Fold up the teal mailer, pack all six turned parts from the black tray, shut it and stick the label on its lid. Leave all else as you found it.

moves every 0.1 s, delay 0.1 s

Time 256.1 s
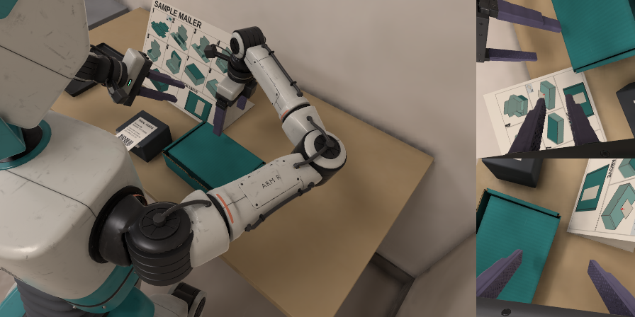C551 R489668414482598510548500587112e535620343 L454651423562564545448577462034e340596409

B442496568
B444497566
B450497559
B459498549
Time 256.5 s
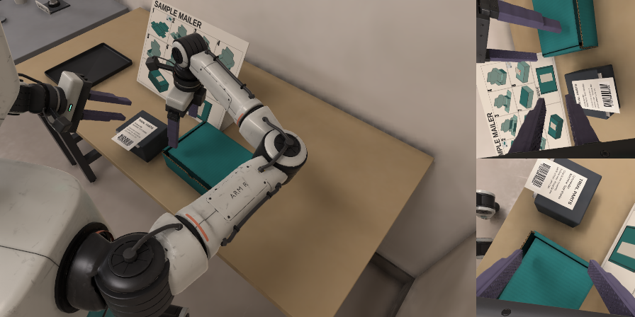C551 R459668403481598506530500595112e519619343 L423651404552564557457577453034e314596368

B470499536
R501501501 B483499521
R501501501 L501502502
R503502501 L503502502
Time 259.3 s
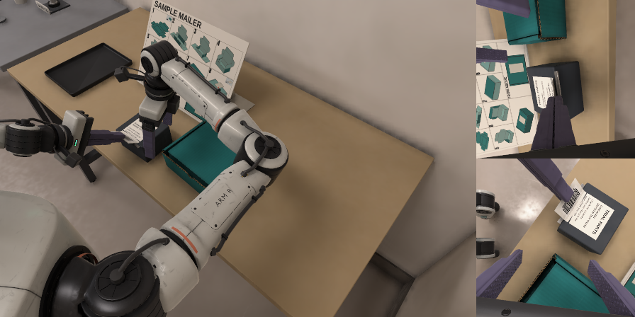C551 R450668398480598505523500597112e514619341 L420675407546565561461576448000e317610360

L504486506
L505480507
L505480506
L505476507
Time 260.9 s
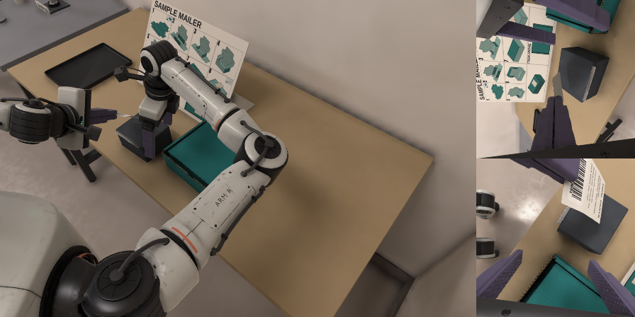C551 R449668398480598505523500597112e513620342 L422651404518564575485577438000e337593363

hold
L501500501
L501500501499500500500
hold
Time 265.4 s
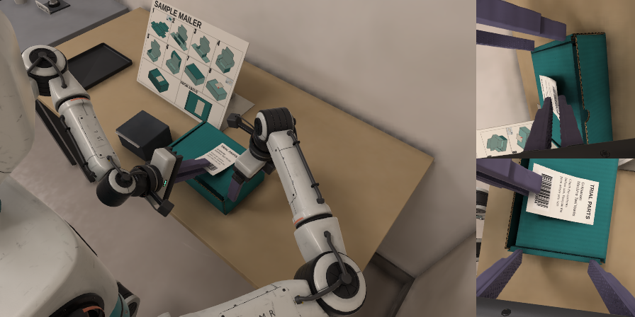C551 R510681370483597515567500574112e537626288 L480673379557554562463584460011e401609394

L487488487
L493493493
hold
L501501501
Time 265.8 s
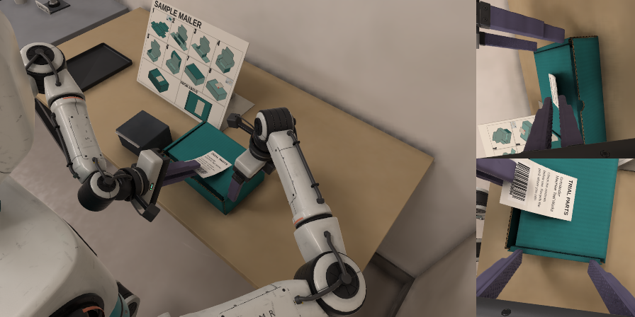C551 R510681370483597515567500574112e537626288 L476669375557554562463584460011e401608394

hold
hold
hold
hold
hold
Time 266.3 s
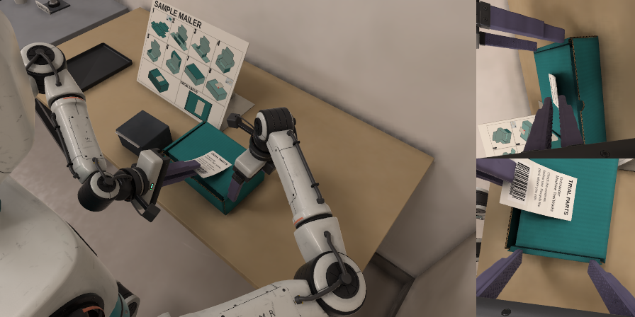C551 R510681370483597515567500574112e537626288 L476669375557554562463584460011e401608394

hold
L501501502500500500489
hold
L501501501
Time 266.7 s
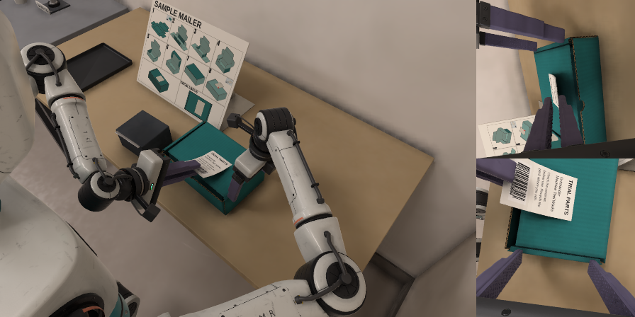C551 R510681370483597515567500574112e537626288 L476669375557554562464584460000e401608394

hold
hold
hold
L503496503498500502500
L506485506496500504500
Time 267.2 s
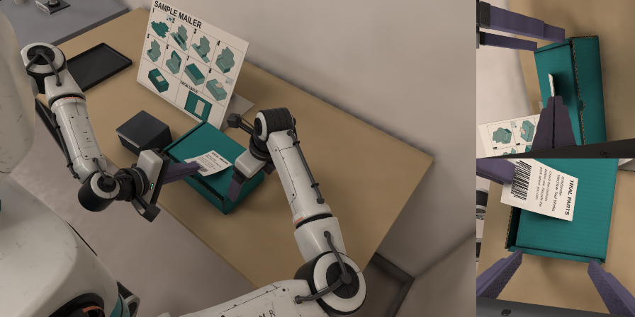C551 R510681370483597515567500574112e537626288 L476669375557554562464584460000e401608394

L509477511495500504500e488477503
L512474513495500505500
L516477517496500504500
L520483521497500503500
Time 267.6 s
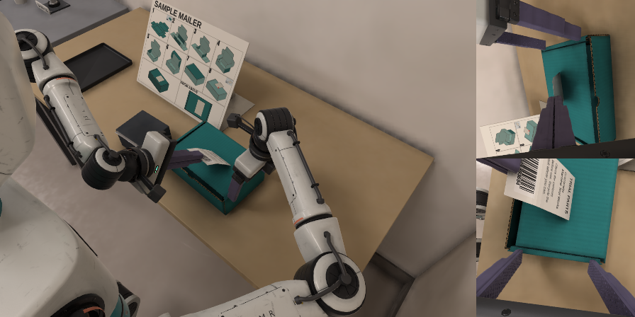C551 R510681370483597515567500574112e537626288 L480660379553561558459579455000e397600395

L520492522
L517501519499500500500
L511505513
L505504507
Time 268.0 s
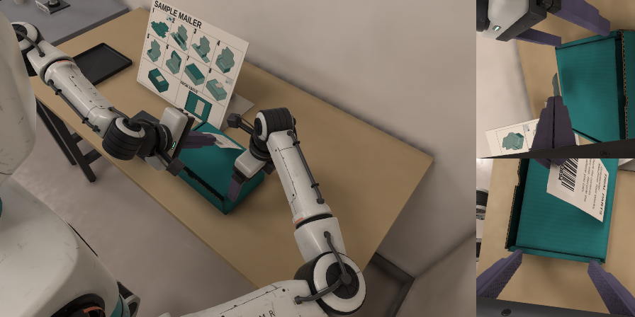C551 R510681370483597515567500574112e537626288 L488656387552564556457576452000e396598395

hold
L501501501
hold
R501505499 L501504500
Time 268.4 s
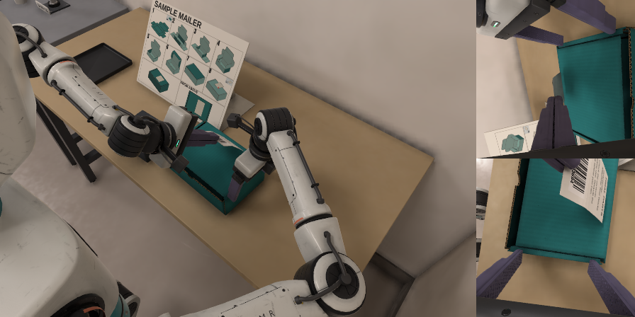C551 R510681370483597515567500574112e537626288 L489657388552564556457577453000e395598395

R501489500 L500509500
R502478505498500500460 L499513499
R505477512498500502460 L497513496
R504486520497499502460e490485523 L494517493501500499500
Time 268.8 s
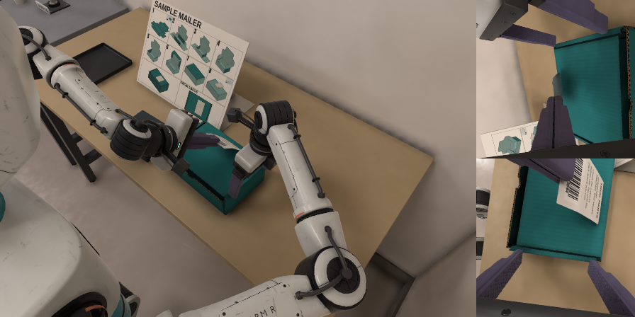C551 R510676371484598514567501574112e537624290 L489660388552564556457577452000e396600396

R500493528497499502500e484488530 L491522491502500498500
R493497532498499502460 L490525490503500497500
R484501532499500501460 L491524491504500496500
R479505531500500500460 L494521493505500496500e508515498
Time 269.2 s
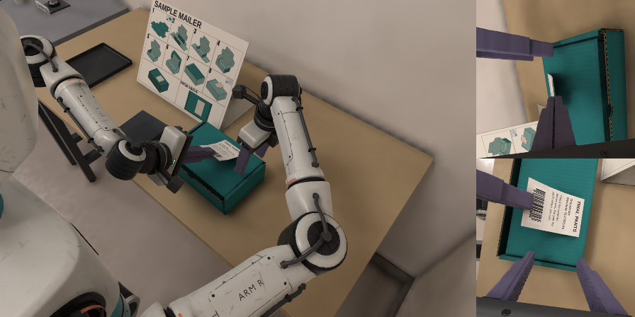C551 R509672384479597508566508575072e527619306 L485670384554560559460580455000e398608395

R477509528501500499460 L496516495504500497500e508511497
R479510522501500499460 L498511497503500498500
R484511514501501499469 L499505498501500499500
R490507508
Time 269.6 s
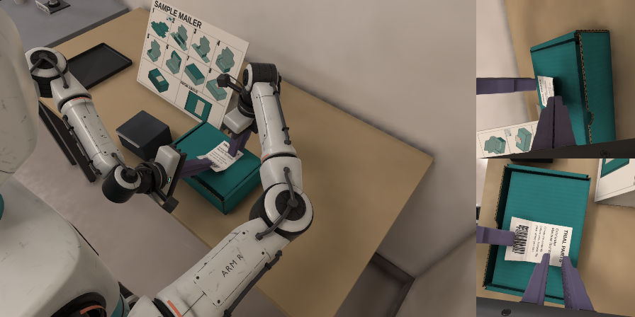C551 R500676395480598508566507575000e518620315 L483676382557554562463584460000e400612394

R496504503501500500500
L500500500
hold
hold
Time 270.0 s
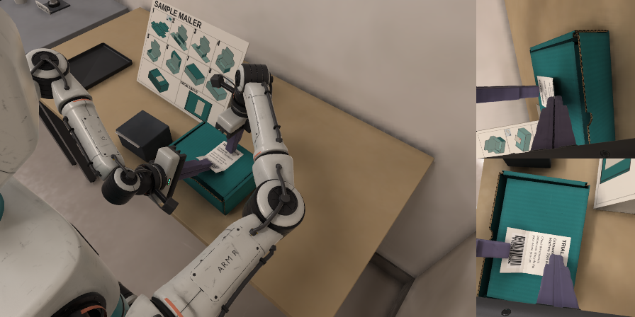C551 R498677396480598509566507575000e518620315 L483676382557555562463584460000e400612394

hold
hold
L499500499
hold
hold
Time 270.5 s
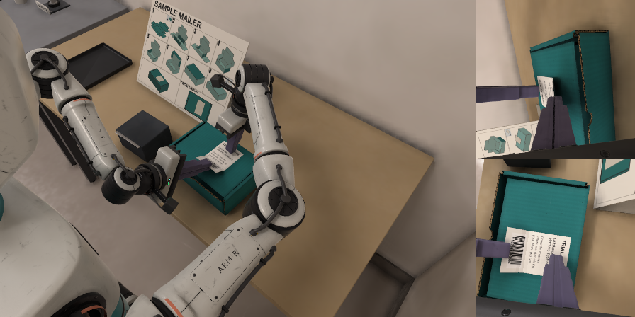C551 R498677396480598509566506575000e518620315 L483676382557554562463584460000e400612394

L499500500
hold
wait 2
R499504501 L499500499
R498508501 L498500498
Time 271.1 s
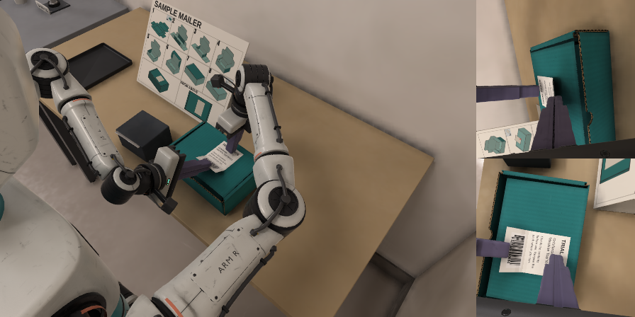C551 R498677396480598509566506575000e518620315 L483676382557554562463584460000e400612394

R498509501
R499507501 L499500499500500500514
L499500499500500500513
hold
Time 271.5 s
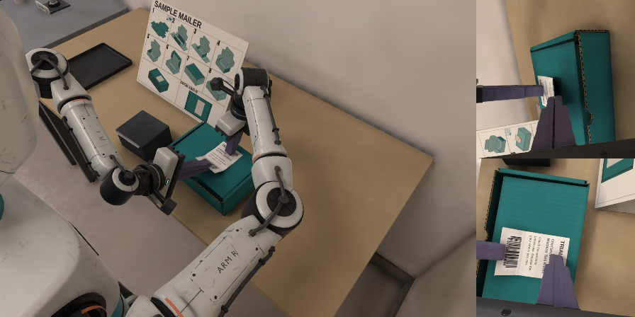C551 R497680396480598509566506575000e517622316 L483676382557554562463584460001e400612394

hold
L500499500
L494494494
L488489488
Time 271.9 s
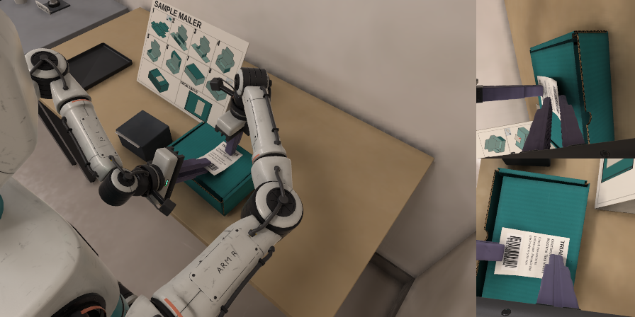C551 R497680396480598509566506574000e517622316 L482675381557554562463584460013e400611394

L486487485
L487487486
L492492491
hold
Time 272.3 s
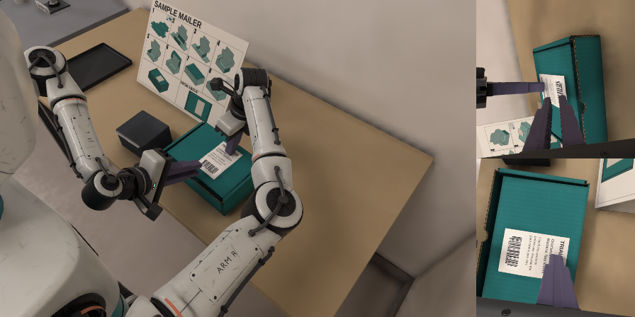C551 R497680396480598509566506574000e517622316 L476670375557554562463584460013e400610394

hold
hold
hold
R501493498 L502499503492491495521e500503501
R503483493500500500540 L504497506484483491500
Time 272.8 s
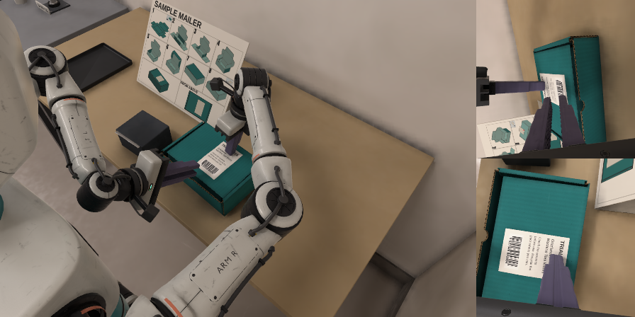C551 R497680396480598509566506575000e518621315 L476669374556555562465584458013e401611394

R513480480501500500540 L505496507482480489500
R522485465501500499540e533497465 L504497507482480489500
R526493455504501500540 L505497506482480489500
R522498452506501502540 L505496506483480489500
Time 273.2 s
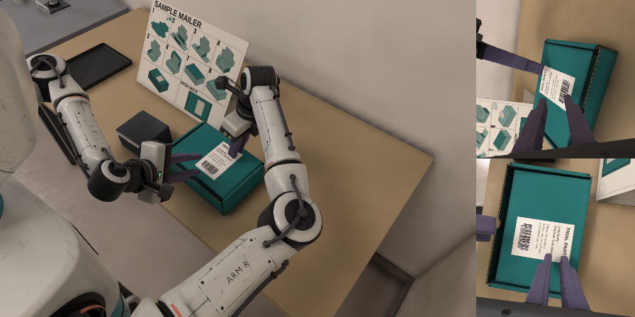C551 R504672385482598512567504574036e531620301 L478668378547564561495571430034e399617395

R513505459506501504540 L505497506483480489500
R506510471505500504540 L504497506482480489500
R502517485503500502528 L505497506482480489500
R500521495 L506497506482480489500
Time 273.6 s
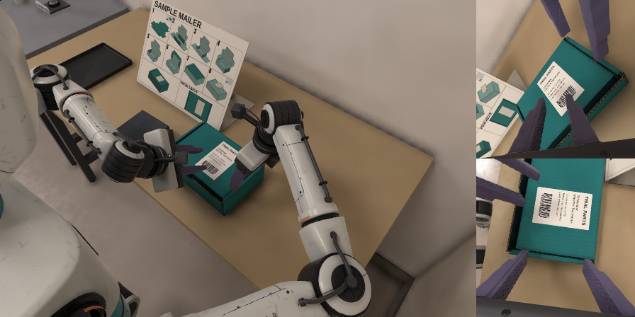C551 R509675370478595521568499574111e539626283 L480666380540573556530547417034e398623394

R500523500 L507497507482480489500
R500521501 L507497508482480490500e498508499
R501514499 L509498509482480491500
R501514499 L514500513481481493500
